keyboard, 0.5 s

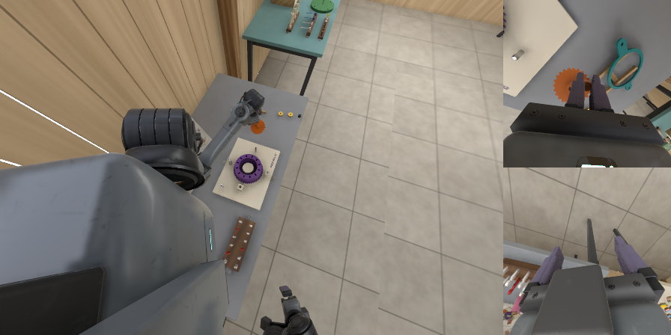R 126 735 -234, 0 100 0, 17 0 -98, 94. L -9 721 552, -8 96 27, -29 -28 92, 15. Base. Head 80 68. Camera 857, 0 93 37, 100 0 0

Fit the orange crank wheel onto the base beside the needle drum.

L> d33 r5 s70 k6 e52 j25 x14
